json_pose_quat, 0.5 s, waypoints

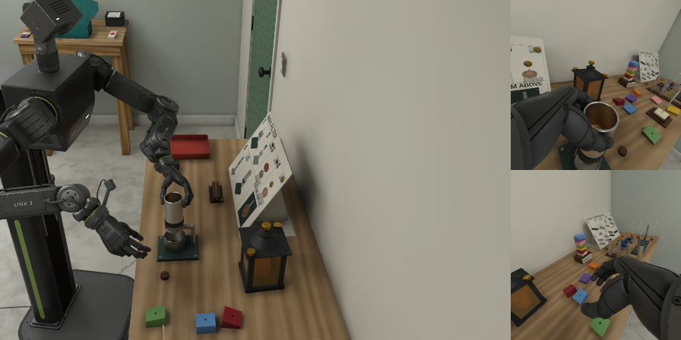R 460 -474 251, 60 37 -71, 52 -86 0, 39, tips 12 13 105, 20 65 105, 5 65 105, -8 34 55, -18 33 50. L 481 -220 193, -2 -77 -63, -100 3 0, 50, tips 13 -7 105, 17 -69 105, 4 -70 105, -10 -67 102, -23 -66 92. Base. Camera 762 -1342 1096, -3 83 -56, 99 9 7
{"right": {"position": [0.460, -0.474, 0.251], "rotation": [0.104, -0.890, -0.247, -0.369], "gripper": 0.039, "thumb": [0.012, 0.013, 0.105], "index": [0.020, 0.065, 0.105], "middle": [0.005, 0.065, 0.105], "ring": [-0.008, 0.034, 0.055], "little": [-0.018, 0.033, 0.050]}, "left": {"position": [0.481, -0.220, 0.193], "rotation": [0.307, 0.631, -0.647, 0.298], "gripper": 0.050, "thumb": [0.013, -0.007, 0.105], "index": [0.017, -0.069, 0.105], "middle": [0.004, -0.070, 0.105], "ring": [-0.010, -0.067, 0.102], "little": [-0.023, -0.066, 0.092]}, "base": [0.000, 0.000, 0.000]}

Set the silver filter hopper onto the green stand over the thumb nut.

{"right": {"position": [0.461, -0.475, 0.250], "thumb": [0.013, 0.014, 0.105], "index": [0.020, 0.064, 0.105]}, "left": {"position": [0.485, -0.222, 0.191], "rotation": [0.391, 0.392, -0.813, 0.181], "gripper": 0.035, "thumb": [0.013, -0.029, 0.102], "index": [0.017, -0.057, 0.103], "middle": [0.004, -0.061, 0.103], "ring": [-0.010, -0.064, 0.101]}}
